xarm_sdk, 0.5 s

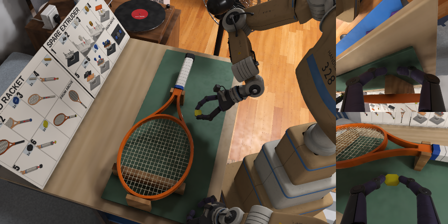R 424 -214 63, 78 -12 -62, -23 -97 -9, 29, tips 0 -23 146, 0 23 146. L 538 129 15, 29 -50 -82, 87 50 0, 18, tips 0 18 130, 0 -17 130. Base. Camera 696 386 975, -14 -56 -82, -97 23 0
right.set_servo_cartesian([423.7, -214.3, 62.8, -171.4, -51.5, -19.8])
right.set_gripper_position(195)
right.move_thumb(0.0, -22.9, 145.7)
right.move_index(0.0, 22.7, 146.2)
left.set_servo_cartesian([537.7, 129.3, 14.7, -179.7, 35.2, 120.2])
left.set_gripper_position(123)
left.move_thumb(0.0, 17.7, 129.7)
left.move_index(0.0, -17.2, 130.4)
base.move(0.0, 0.0, 0.0)

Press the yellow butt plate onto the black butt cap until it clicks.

right.set_servo_cartesian([397.1, -273.3, 67.4, -150.9, -34.1, -46.0])
right.set_gripper_position(94)
right.move_thumb(0.0, -13.5, 143.0)
right.move_index(0.0, 9.7, 142.2)
left.set_servo_cartesian([537.1, 129.2, 3.3, -179.9, 35.2, 120.1])
left.set_gripper_position(122)
left.move_thumb(0.0, 18.2, 129.9)
left.move_index(0.0, -16.9, 131.1)
base.move(-0.1, 0.0, 0.0)
